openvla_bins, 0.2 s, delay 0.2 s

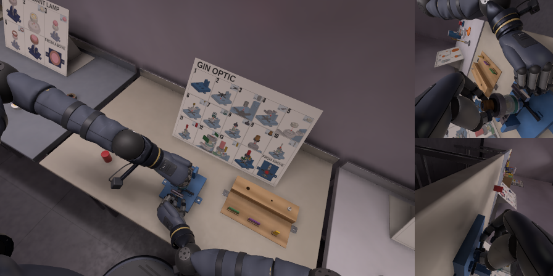R -107 217 733, 22 -37 90, -94 -33 9, 11, tips 15 26 125, 16 61 124, 6 43 74, -10 40 66, -22 39 60. L -76 119 667, 20 18 96, -80 -53 27, 7, tips 16 -31 124, 15 -62 126, 7 -45 63, -10 -43 56, -22 -41 51. Camera 1647, 12 -56 -82

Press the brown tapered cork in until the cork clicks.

127 133 108 125 122 131 32 128 128 128 127 131 129 128 128 128 128 128 128 128 128 128 128 128 128 128 128 128 0 128 128 128 128 128 128 128 128 128 128 128 128 128 128 128
